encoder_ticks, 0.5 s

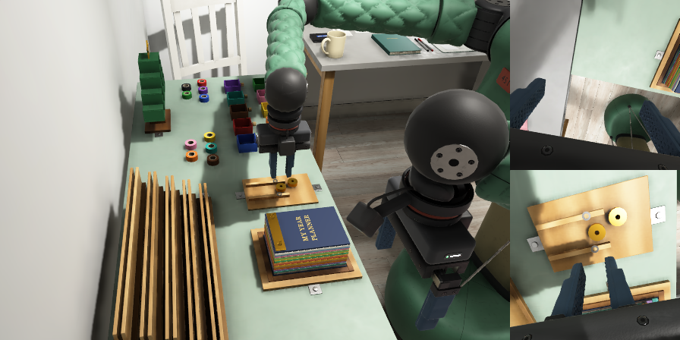R joints 94 25 -92 99 -87 89 -12, 763 30 77, 0 0 -100, -100 8 0, 24. L joints 112 65 -96 99 -79 102 -150, 745 478 256, -1 0 -100, -8 -100 0, 110. Torso joints 526. Camera 1006 751 684, -19 -76 -62, -97 24 1
3113,2336,1002,3172,1055,3059,1913,24,3319,2792,957,3174,1149,3210,338,110,526

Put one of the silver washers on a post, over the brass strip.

3106,2336,984,3173,1045,3040,1913,24,3323,2790,958,3172,1151,3214,339,110,522
